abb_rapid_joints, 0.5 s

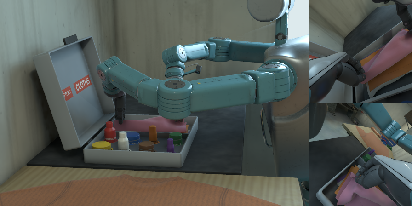R joints 112 -1 -88 79 114 -62 -36, 459 153 64, 0 0 -100, -35 94 0, 0, tips 16 44 122, 21 56 125, 5 54 124. L joints 103 49 -75 78 107 -71 -39, 637 244 63, 0 0 -100, -43 90 0, 0, tips 16 -43 122, 21 -57 124, 4 -59 124. Torso joints 128. Base. Camera -146 1637 540, 41 -88 -25, -91 -42 -3
T_ROB_R: MoveAbsJ [111.9,-0.8,-87.9,78.7,113.9,-61.6,-35.5], vmax, fine, tool0;
T_ROB_R: g_MoveTo 0.0;
T_ROB_R: Set_thumb [16.1,43.9,122.4];
T_ROB_R: Set_index [21.0,56.1,124.6];
T_ROB_R: Set_middle [4.7,54.0,124.0];
T_ROB_L: MoveAbsJ [103.1,48.7,-74.8,77.7,106.6,-70.7,-38.5], vmax, fine, tool0;
T_ROB_L: g_MoveTo 0.0;
T_ROB_L: Set_thumb [15.8,-43.2,121.6];
T_ROB_L: Set_index [20.6,-56.8,123.6];
T_ROB_L: Set_middle [3.8,-58.7,123.9];
Set_torso [127.6];
Set_base [0.0,0.0,0.0];

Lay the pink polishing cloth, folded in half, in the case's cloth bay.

T_ROB_R: MoveAbsJ [111.0,-1.9,-88.3,77.7,113.1,-60.9,-35.6], vmax, fine, tool0;
T_ROB_R: Set_thumb [16.9,56.0,116.9];
T_ROB_R: Set_index [20.2,45.2,120.4];
T_ROB_R: Set_middle [3.9,52.0,122.9];
T_ROB_L: MoveAbsJ [101.8,49.5,-74.6,77.6,106.7,-70.2,-40.0], vmax, fine, tool0;
T_ROB_L: Set_thumb [16.1,-50.3,118.6];
T_ROB_L: Set_index [20.3,-51.2,121.7];
T_ROB_L: Set_middle [3.9,-56.7,123.1];
Set_base [0.0,0.1,0.0];
